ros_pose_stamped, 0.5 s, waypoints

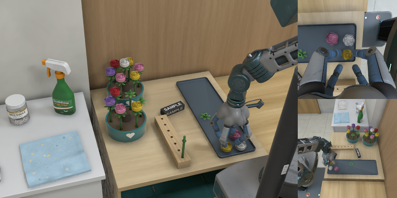R 313 63 70, 0 0 -100, -68 73 0, 51, tips 0 -35 158, 35 0 158, 0 35 157, -34 0 157. Base. Camera -561 643 1059, 74 -24 -63, -29 -96 2
pose: {position: {x: 0.3132, y: 0.0633, z: 0.0703}, orientation: {x: -0.367, y: 0.930, z: -0.001, w: 0.001}}
gripper: {position: 0.0508}
thumb: {thumb_x: 0.0000, thumb_y: -0.0349, thumb_z: 0.1576}
index: {index_x: 0.0348, index_y: 0.0000, index_z: 0.1578}
middle: {middle_x: 0.0000, middle_y: 0.0349, middle_z: 0.1574}
ring: {ring_x: -0.0342, ring_y: 0.0000, ring_z: 0.1573}
base: {forward: 0.0000, left: 0.0000, turn_left: 0.000}

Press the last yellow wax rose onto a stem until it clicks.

pose: {position: {x: 0.3144, y: 0.0638, z: 0.0320}, orientation: {x: -0.366, y: 0.930, z: -0.001, w: 0.000}}
thumb: {thumb_x: 0.0000, thumb_y: -0.0350, thumb_z: 0.1576}
index: {index_x: 0.0348, index_y: 0.0000, index_z: 0.1577}
middle: {middle_x: 0.0000, middle_y: 0.0345, middle_z: 0.1574}
ring: {ring_x: -0.0340, ring_y: 0.0000, ring_z: 0.1572}
